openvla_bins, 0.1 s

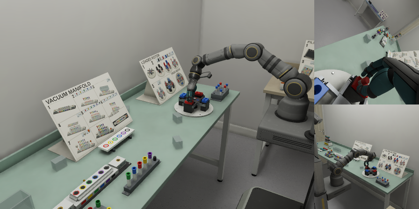R 195 -31 1510, 0 90 44, -52 37 -77, 21, tips 12 22 104, 20 56 105, 5 56 105. Base. Camera 1523, -1 -90 -43

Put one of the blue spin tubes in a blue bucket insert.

128 125 126 128 128 128 67 128 128 128 128 128 128 128 128 128 128 128 128
